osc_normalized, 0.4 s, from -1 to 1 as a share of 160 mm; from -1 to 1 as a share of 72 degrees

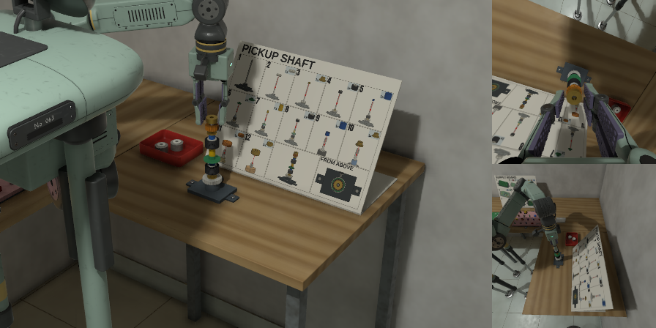R 600 -20 194, 1 0 -100, -33 94 0, 34. Base. Camera -683 -969 953, 73 49 -48, 56 -83 1

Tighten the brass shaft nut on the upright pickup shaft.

[0.001, -0.003, 0.001, -0.007, 0.003, 0.637, 0.44, 0.000, 0.000, 0.000]
